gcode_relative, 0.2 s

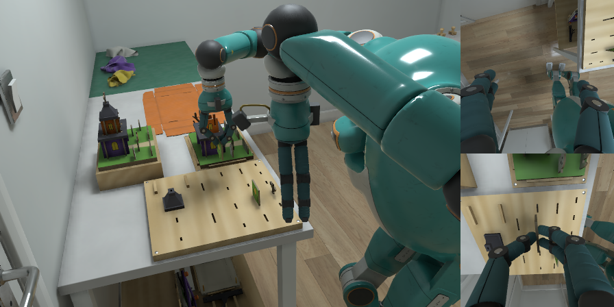R 470 -152 128, 0 1 -100, -97 -25 0, 0, tips 0 -8 145, 12 8 147, -12 8 146. L 329 308 272, 0 0 -100, 0 -100 0, 126, tips 0 75 145, 12 -74 147, -12 -74 147. Base. Camera 392 857 631, 4 -88 -48, -100 -1 -7

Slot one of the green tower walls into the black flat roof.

T1 G91 G1 X11.8 Y-38.8 Z23.9 A0.0 B0.6 C-0.3 S0.0
